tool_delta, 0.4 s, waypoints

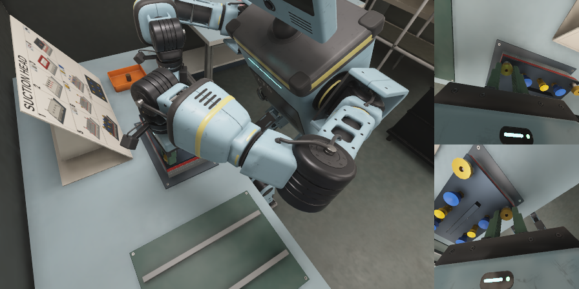R -106 500 557, 0 100 1, -6 -1 100, 24. L -96 499 343, 0 100 -1, -59 1 81, 23. Base. Camera 589, 5 79 61, 100 -6 0

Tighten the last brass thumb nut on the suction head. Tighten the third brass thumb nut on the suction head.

R500500500500501602495 L501500500500500602496 B500500500
